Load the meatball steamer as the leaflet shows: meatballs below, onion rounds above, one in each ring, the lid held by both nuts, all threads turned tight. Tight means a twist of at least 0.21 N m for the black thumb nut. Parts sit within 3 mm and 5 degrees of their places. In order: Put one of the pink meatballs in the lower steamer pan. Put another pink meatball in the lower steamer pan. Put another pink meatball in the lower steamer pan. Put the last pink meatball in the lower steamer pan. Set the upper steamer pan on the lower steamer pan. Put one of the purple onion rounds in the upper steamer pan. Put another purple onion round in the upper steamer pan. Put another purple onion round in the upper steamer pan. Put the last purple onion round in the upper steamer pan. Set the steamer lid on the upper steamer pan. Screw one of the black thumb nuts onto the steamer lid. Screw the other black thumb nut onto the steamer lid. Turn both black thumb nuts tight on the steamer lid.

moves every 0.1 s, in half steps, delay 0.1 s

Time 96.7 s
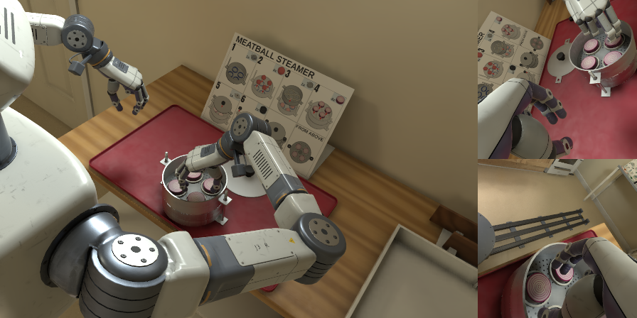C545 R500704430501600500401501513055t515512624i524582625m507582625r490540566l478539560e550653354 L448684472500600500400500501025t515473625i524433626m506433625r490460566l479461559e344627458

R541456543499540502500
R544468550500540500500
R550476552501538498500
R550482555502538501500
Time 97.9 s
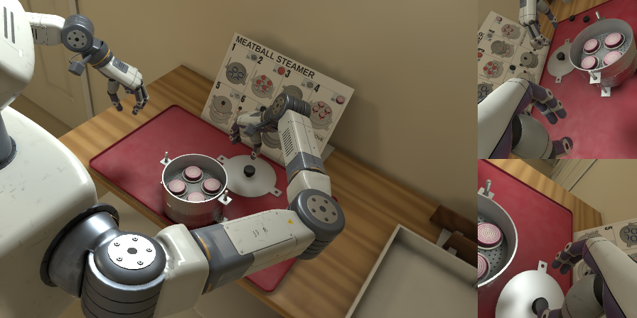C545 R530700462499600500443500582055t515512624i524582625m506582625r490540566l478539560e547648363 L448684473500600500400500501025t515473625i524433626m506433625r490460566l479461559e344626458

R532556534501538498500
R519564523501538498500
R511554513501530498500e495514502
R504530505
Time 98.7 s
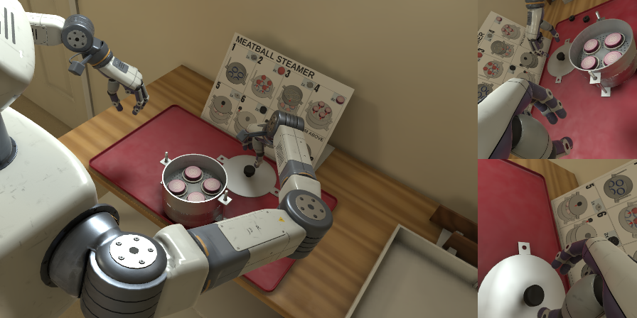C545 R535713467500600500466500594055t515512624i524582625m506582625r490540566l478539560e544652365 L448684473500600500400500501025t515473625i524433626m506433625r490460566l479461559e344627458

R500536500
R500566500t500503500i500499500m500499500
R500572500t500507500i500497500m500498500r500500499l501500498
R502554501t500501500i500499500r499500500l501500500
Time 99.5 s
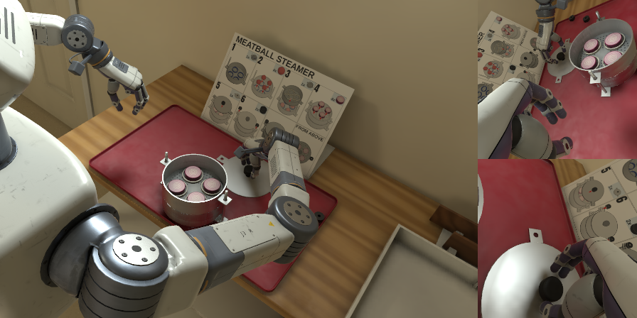C545 R535727467500600500466500594044t515518624i523577625m506576625r490540566l479539560e540659366 L448684473500600500400500501025t515473625i524433626m506433625r490460566l479461559e344627458

hold
Rt500512500i500488500m500488500
hold
Rt500512500i500487500m500488500
Rt500501499i500500499m500500499
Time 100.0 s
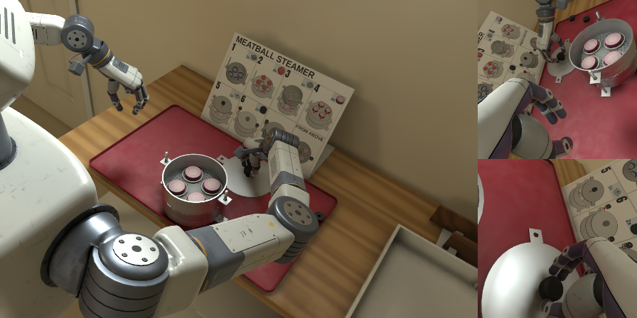C545 R535727467500600500466500594027t515525625i524568626m507568626r490540566l479539560e540659366 L448684473500600500400500501025t515473625i524433626m506433625r490460566l479461559e344627458

Rt501511496i499496498m500497497r500501498l500500498
Rt502522492i498491496m499492495r500500497
Rt503526491i498488496m499489495r500500497l501500497
Rt502523492r500500497l501501497
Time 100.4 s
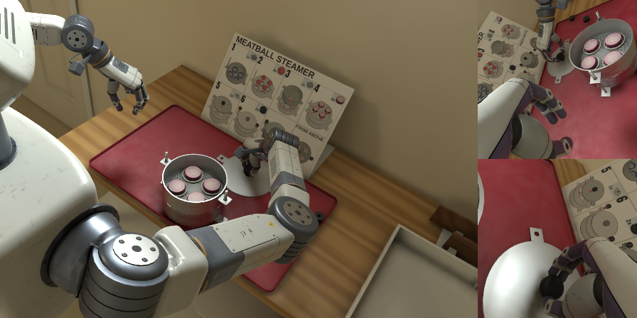C545 R535727467500600500466500594025t515527623i524567625m506567624r490540564l479539558e540659366 L448684473500600500400500501025t515473625i524433626m506433625r490460566l479461559e344627458

R500492500t503524492i498486496m500487496r500500497
R500478500r500500497l500500498
R500452500r500500497l500500498
R500424500e526458489
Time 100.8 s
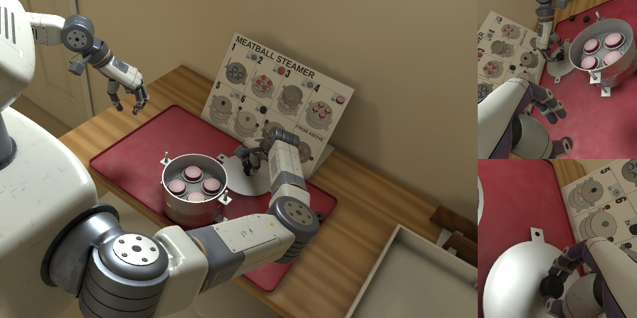C545 R535724467500600500466500594024t515527624i524567625m506566625r490540560l479540555e541657366 L448684473500600500400500501025t515473625i524433626m506433625r490460566l479461559e344627458

R500404500t502525491r500501497l500501498e529448492
R497394496e528446490
R482400486e529450483
R461414471r499501499l500501498
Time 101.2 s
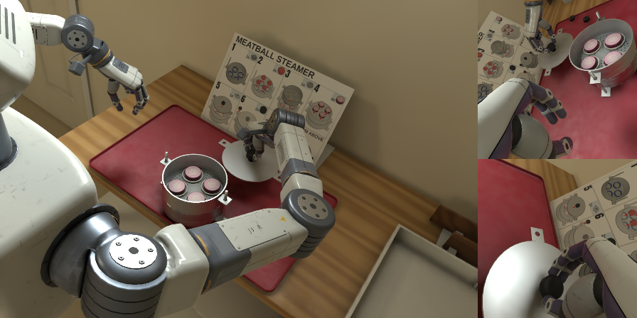C545 R534705467500600500466500594024t515527624i524567625m506566625r490541557l479541553e547647363 L448684473500600500400500501025t515473625i524433626m506433625r490460566l479461559e344626458

R440434456
R427450445
R419468438t502525492r500501499
R416478436
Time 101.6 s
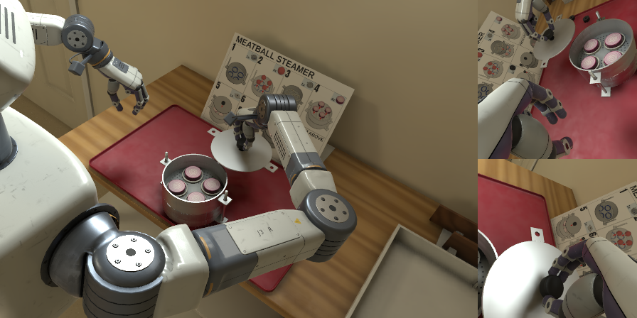C545 R520692456501600500467500594024t515527624i524567625m506567625r490542556l478541551e553642355 L448684473500600500400500501025t515473625i524433626m506433625r490460566l479461559e344627458

R413488437
R414494436e510494480
R417504439e507498486
R428514447499502502500
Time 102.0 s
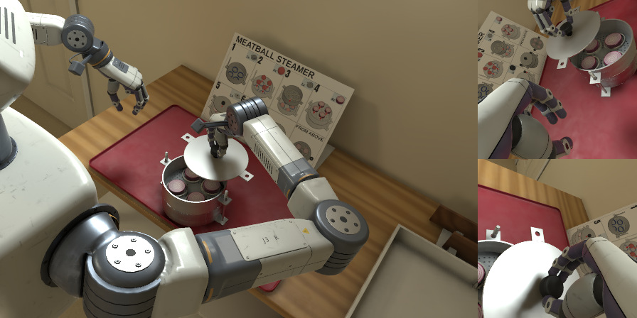C545 R505690445501600500467500594024t515527624i524567625m506567625r490542556l478542551e555641351 L448684473500600500400500501025t515473625i524433626m506433625r490460566l479461559e344627458

R448518462
R476510481
hold
R500500500
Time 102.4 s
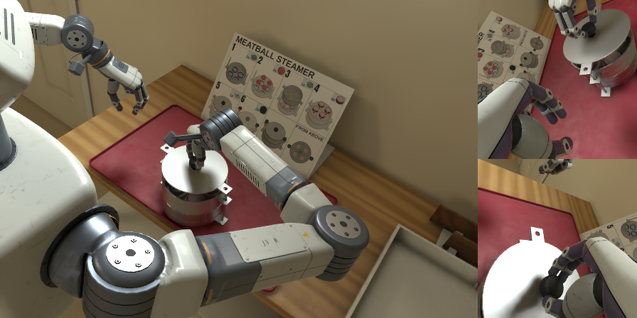C545 R496693438500600500468500595024t515527624i524567625m506567625r490542556l478542551e555643350 L448684473500600500400500501025t515473625i524433626m506433625r490460566l479461559e344627458

hold
R498500499500498500500
R500502500499494497500
R502506501500492496500
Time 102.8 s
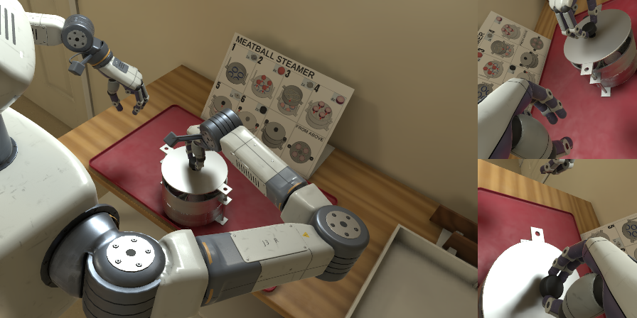C545 R496694438501600500465501594024t515527624i524567625m506567625r490542556l478542551e555643350 L448684473500600500400500501025t515473625i524433626m506433625r490460566l479461559e344627458

R502506501
R502506501
R500510500
R500514500
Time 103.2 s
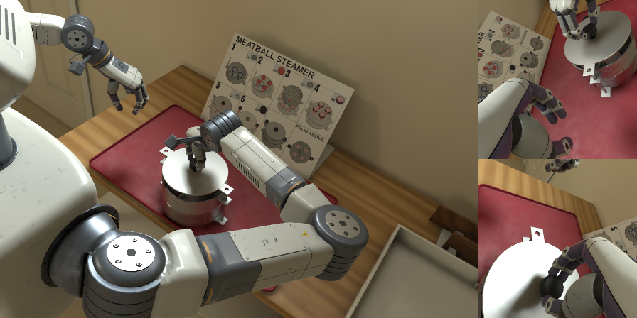C545 R496695438502600500464501593024t515527624i524567625m506567625r490542556l478542551e555644350 L448684473500600500400500501025t515473625i524433626m506433625r490460566l479461559e344627458

hold
R500502500
hold
hold
R500510500
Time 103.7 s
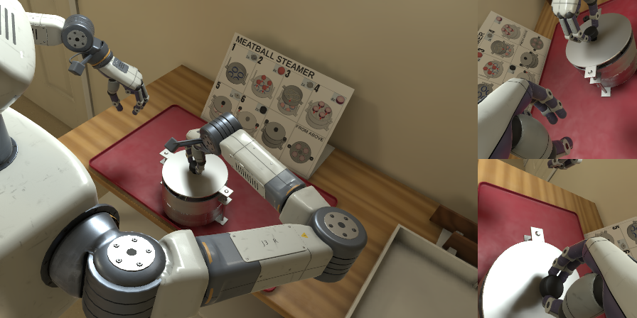C545 R496697438502600500464501593024t515527624i524567625m506567625r490542556l478542551e555644350 L448684473500600500400500501025t515473625i524433626m506433625r490460566l479461559e344627458

R500518500
R500520500
R500514500
hold
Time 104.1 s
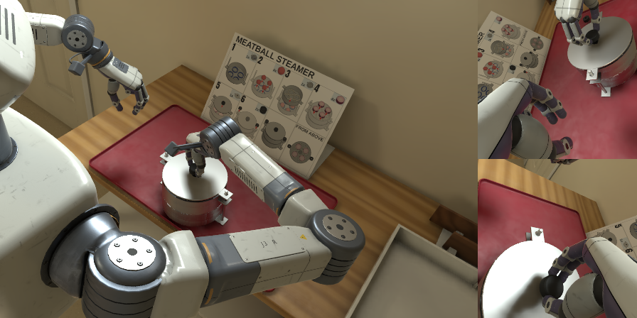C545 R496700438502600500464501593024t515527624i524567625m506567625r490542556l478542551e554646350 L448684473500600500400500501025t515473625i524433626m506433625r490460566l479461559e344627458

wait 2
R500500500t500513497i499493499m500494498
Rt501500500i500499500m500499500
Rt500498500i500502500m500502500
R500500500498502499500t500496500i500504500m500504500
Rt500492500i500508500m500508500r500499502l500499501
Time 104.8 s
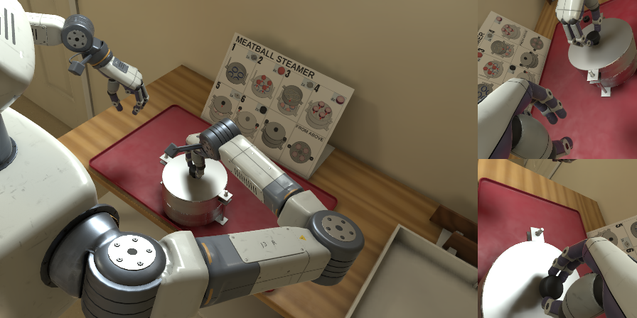C545 R496700438502600500464501593030t515524624i524569625m506569625r490542556l478542551e554647350 L448684473500600500400500501025t515473625i524433626m506433625r490460566l479461559e344627458

R500498500500502500500i500508500m500508500r500497503l501497503
R501484498500500500500t500496500i500503500m500504500r500499506l501498505
R505470498r500499504
R535462498500506500500r500500503l500500502
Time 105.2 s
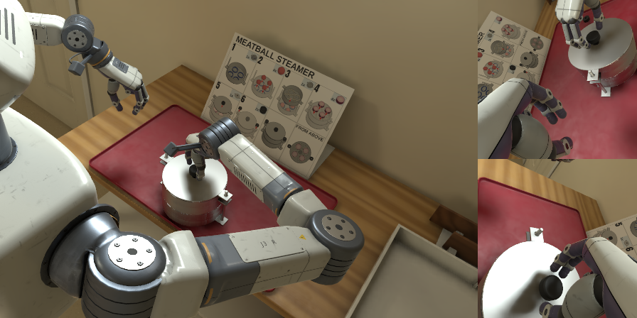C545 R496698438502600500465501593042t515518624i524576625m506576625r490540561l479539555e555645350 L448684473500600500400500501025t515473625i524433626m506433625r490460566l479461559e344627458

R570466495500516500500r500500502l500501503
R596478493500524500500r500500502e524476449
R606490491502526501500r500500502e520482447
R610498491501526503500r500500502l500500501e517486450
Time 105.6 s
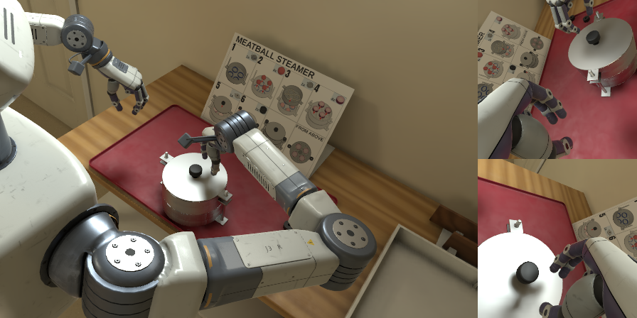C545 R513693437502600500478501598042t515518624i524575625m506575625r490540564l478540558e559641341 L448684473500600500400500501025t515473625i524433626m506433625r490460566l479461559e344627458

R609502493499526502500r500500502
R607506492500526500500l500499501
R609508493500528500500r500500501
R610512491500528500500
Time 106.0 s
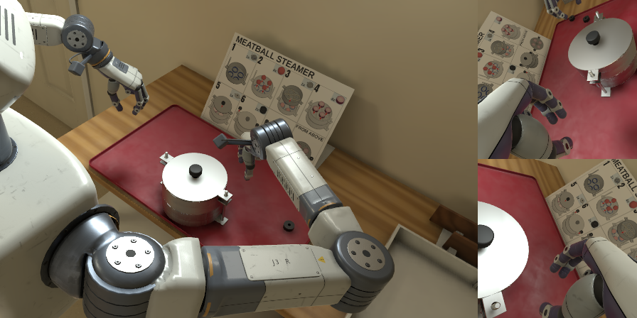C545 R533693435501600500494500600042t515518624i524575625m506575625r490540566l478539559e561640332 L448684473500600500400500501025t515473625i524433626m506433625r490460566l479461559e344627458

R607516492500526500500
R607520492500526500500
R605524493501526498500
R605530493501526498500e500504491
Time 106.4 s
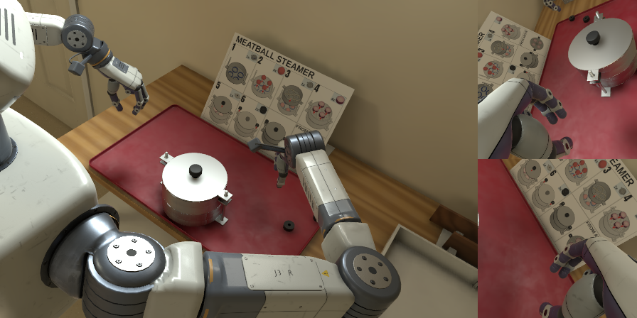C545 R558697433500600499515501599042t515518624i524575625m506575625r490540566l478539559e561641328 L448684473500600500400500501025t515473625i524433626m506433625r490460566l479461559e344627458

R603536492502526501500e499506497
R598546492502528501500e497512501
R587558493500528500500e495522511
R564570497501524498500e493524514
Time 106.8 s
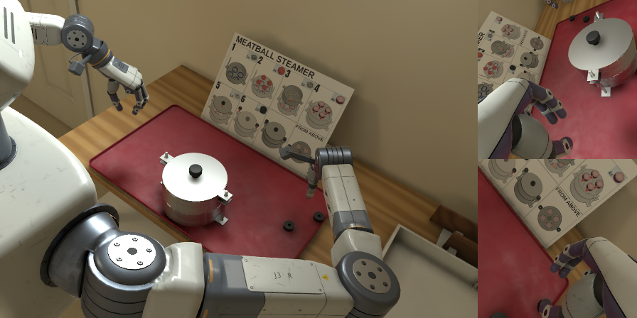C545 R575705432499600500532500595042t515518624i524575625m506575625r490540566l478539559e561643328 L448684473500600500400500501025t515473625i524433626m506433625r490460566l479461559e344627458

R544572498501522498500e492528516
R521550499
hold
hold
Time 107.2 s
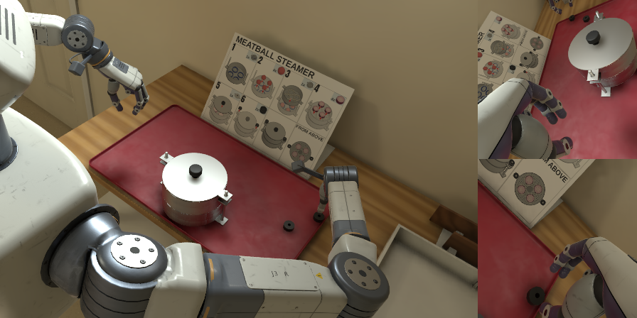C545 R583717431500600500543500590042t515518624i524575625m506575625r490540566l478539559e559647330 L448684473500600500400500501025t515473625i524433626m506433625r490460566l479461559e344627458

hold
hold
R501534498500502500500t500503500i500499500m500499500
R503566499t500509499i499496500m500496499r500500498l501500499
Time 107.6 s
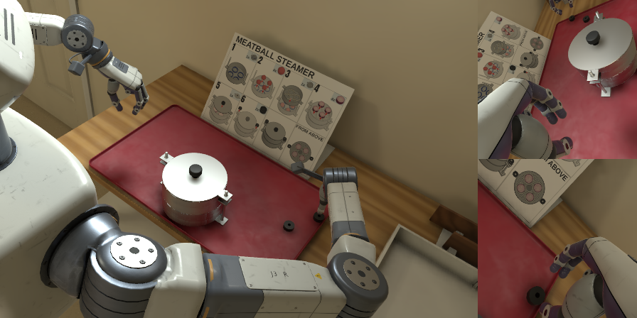C545 R583718431500600500543499590041t515519624i524575625m506575625r490540566l478539559e559648331 L448684473500600500400500501025t515473625i524433626m506433625r490460566l479461559e344627458

R501576498t500503500i500498500m500498500r500501500l501500500
R502554501t500509498i499495499m500495499r500501498l501500499
R500530500t500497501i500501500m500500501r500500501l500500501
R500510500
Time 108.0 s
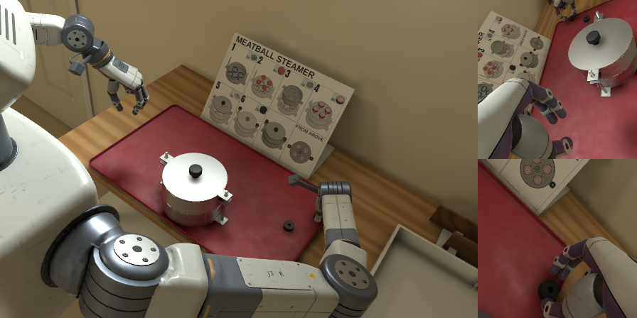C545 R583730431500600500543500590030t515526623i523570625m506571625r490541565l479539559e557654333 L448684473500600500400500501025t515473625i524433626m506433625r490460566l479461559e344627458

hold
Rm500501500
hold
Rt500512500i500489500m500488500
hold
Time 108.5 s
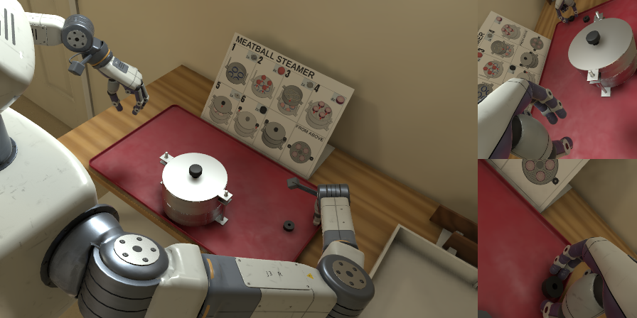C545 R583730431500600500543500590036t515521625i523573625m506572625r490540566l479539560e557654333 L448684473500600500400500501025t515473625i524433626m506433625r490460566l479461559e344627458

Rt500503499i500494500m500495499
Rt500507498i500499499m500499498r500500499l500500499
Rt501515495i499497498m500497497r500500497l500500497
Rt502520494i499494497m500494497l501500497
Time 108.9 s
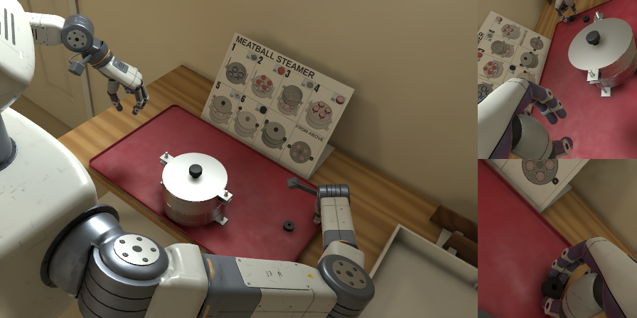C545 R583730431500600500543500590023t515528624i524566625m506566625r490540565l479539559e557654333 L448684473500600500400500501025t515473625i524433626m506433625r490460566l479461559e344627458

R498490499500496500500t502517495i499492498m500493497r500500497
R498470499500492500500t502515496i499491498m499492497r500500497l501501497
R490448502500484500500
R475430505500472500500r500500497
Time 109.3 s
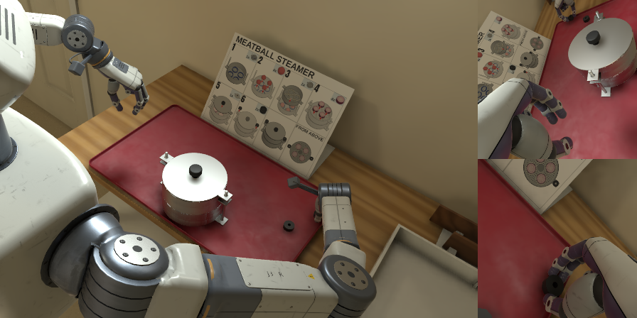C545 R583725431500600500538500592021t515530624i524567625m506565625r490540561l479540555e558651331 L448684473500600500400500501025t515473625i524433626m506433625r490460566l479461559e344627458

R458426508500464500500r500500497l500500498e513462489
R444430512500460500500
R432440514499460502500m500493498r500501498l500500498
R427450514499460502500
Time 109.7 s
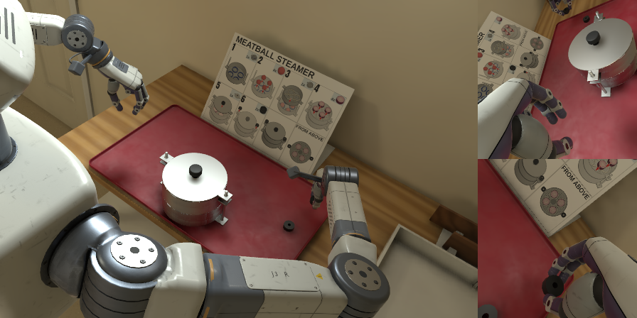C545 R572711433500600500513500599021t515530624i524567625m506565625r491540558l479540553e560645330 L448684473500600500400500501025t515473625i524433626m506433625r490460566l479461559e344626458

R422456516500460500500
R418462516500460500500r499501499l500501499
R415468517500462500500
R413472516499462502500
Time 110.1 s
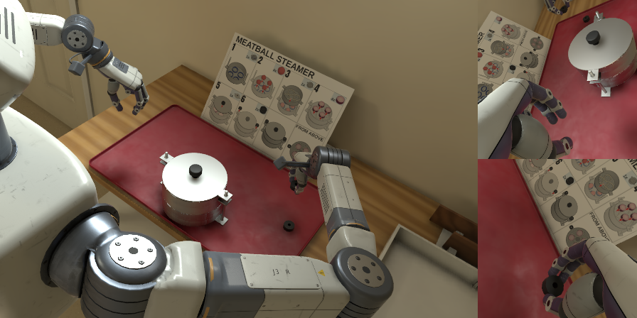C545 R556703436501600500485500599021t515530624i524567625m506565625r490541557l479541552e560644332 L448684473500600500400500501025t515473625i524433626m506433625r490460566l479461559e344626458

R412476518499460502500r500501499l500501499e495494531
R414480519500460500500
R412482518500462500500
R410484517500462500500
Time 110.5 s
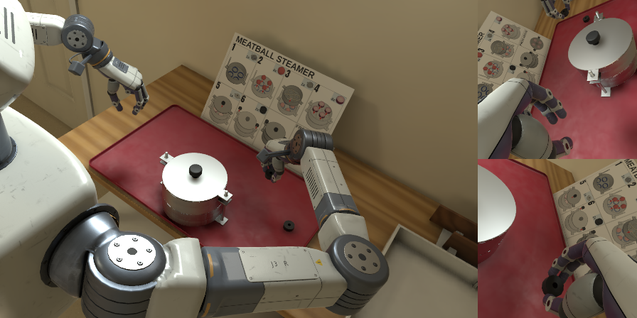C545 R540699440501600500461500592021t515530624i524567625m506565625r490542556l478542551e559643339 L448684473500600500400500501025t515473625i524433626m506433625r490460566l479461559e344626458

R410484517499460502500
R412488518499460502500
R409490519500460500500e481498555
R409492519500462500500
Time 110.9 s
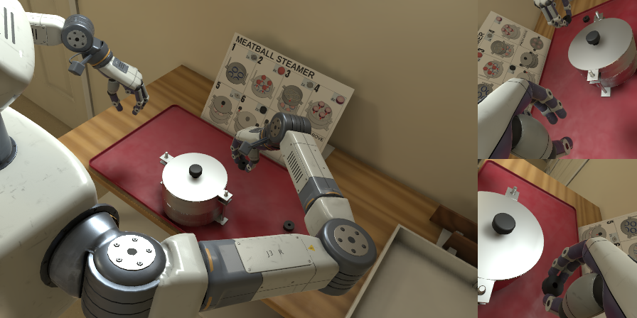C545 R522696443500600500438500578021t515530624i524567625m506565625r490542556l478542551e555644348 L448684473500600500400500501025t515473625i524433626m506433625r490460566l479461559e344626458

R409492519500462500500
R410494517500462500500
R410496517500462500500
R412498518499462502500
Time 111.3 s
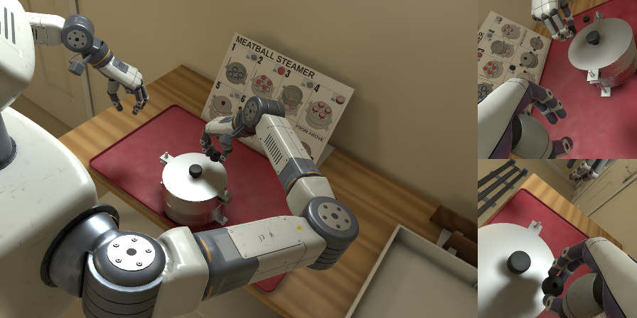C545 R504695447501600500419500558021t515530624i524567625m506565625r490542556l478542551e549645360 L448684473500600500400500501025t515473625i524433626m506433625r490460566l479461559e344626458

R409500519499460502500
R409502519500460500500e451500565
R415506517500462500500
R420512515500464500500
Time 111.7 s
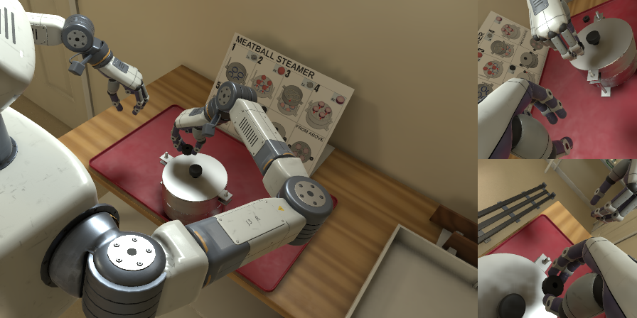C545 R485695451500600500406500533021t515530624i524567625m506565625r490542556l478542551e540646373 L448684473500600500400500501025t515473625i524433626m506433625r490460566l479461559e344626458

R440514512500474500500
R470508507
R493502501500496500500
hold
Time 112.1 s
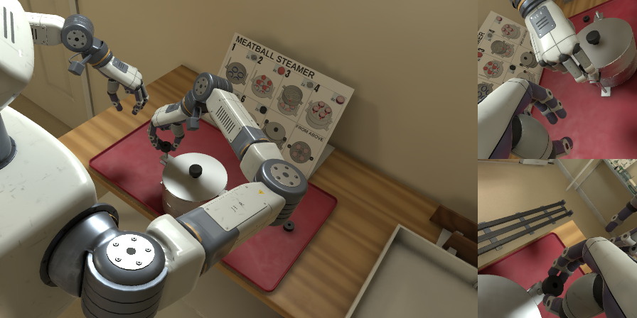C545 R475697453500600500402500519021t515530624i524567625m506565625r490542556l478542551e534647379 L447684473500600500400500501025t515473625i524433626m506433625r490460566l479461559e344626458

hold
R504506500
R505510498
R505510498t501515496i498491498r500501500
